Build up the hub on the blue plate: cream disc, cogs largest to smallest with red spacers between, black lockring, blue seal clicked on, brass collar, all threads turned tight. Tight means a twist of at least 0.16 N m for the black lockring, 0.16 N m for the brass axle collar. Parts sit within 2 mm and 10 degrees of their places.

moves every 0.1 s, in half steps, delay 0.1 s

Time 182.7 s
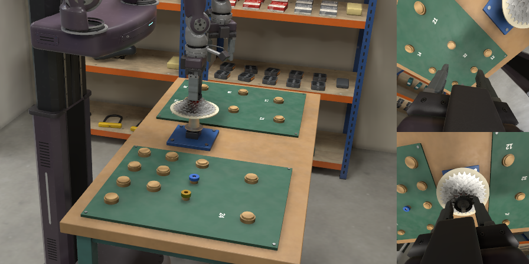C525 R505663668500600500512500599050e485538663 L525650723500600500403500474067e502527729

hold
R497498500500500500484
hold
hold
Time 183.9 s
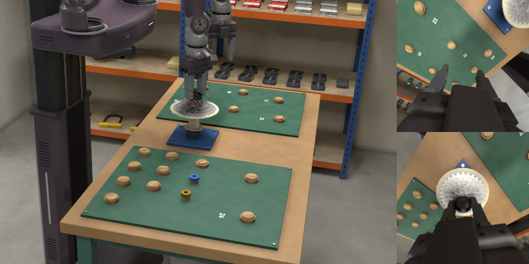C525 R505663668500600500579500561040e485538663 L525650723500600500403500474067e502527729

R497500497502612499500
R497500497502612499500
R497500497500612500500
R497500497500612500500
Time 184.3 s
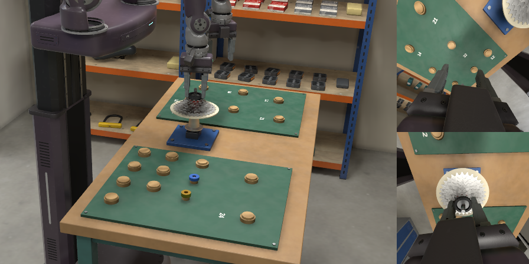C525 R505663668500600500598500483040e484538663 L525650723500600500403500474067e502527729

R497500497502610499500
R496500498500610500500
R496500498500612500500
R496500498500612500500
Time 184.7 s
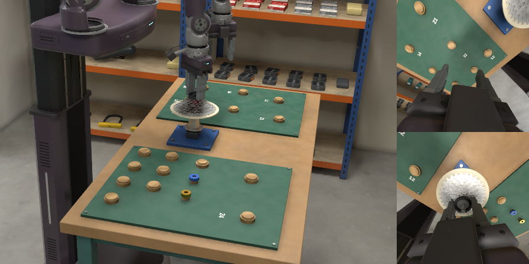C525 R505663668500600500555500417040e484538663 L525650723500600500403500474067e502527729

R496500498500612500500
R496500498502612499500
R496500498502612499500
R496500498502612499500
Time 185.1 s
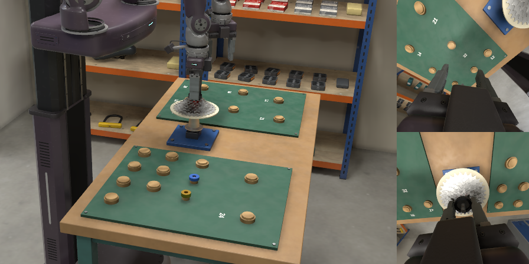C525 R505663668500600500476500403040e484538663 L525650723500600500403500474067e502527729

R496500498502612499500
R496500498502612499500
R497500500502612499500
R497500500502612499500
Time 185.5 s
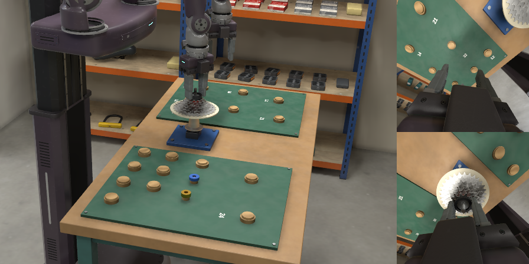C525 R505663668499600499412499452040e484538663 L525650723500600500403500474067e502527729

R497500500502612499500
R497500500502612499500
R497500500502612499500
R497500500502612499500
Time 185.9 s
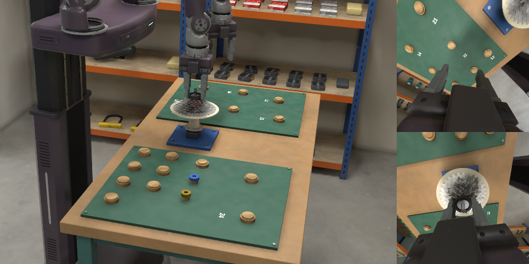C525 R505663668499600500409499541040e484538663 L525650723500600500403500474067e502527729

R497500500502612499500
R497500500500602500500
R497500500500566500500
hold
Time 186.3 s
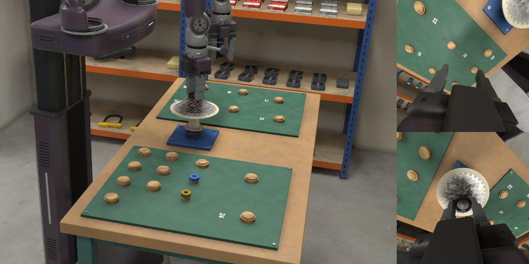C525 R505663668500600500453500588040e484538663 L525650723500600500403500474067e502527729

hold
hold
R499498498500500500510
hold
hold
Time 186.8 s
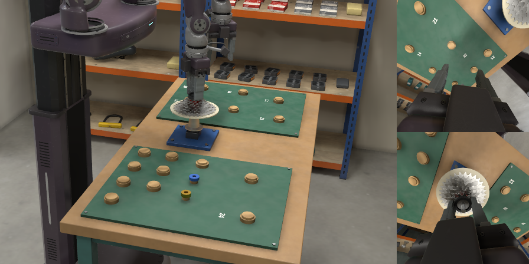C525 R505663668500600500457500591049e484538663 L525650723500600500403500474067e502527729

R497500500
R497500500500474500500
R497498500499432498500
R497498500499400498500
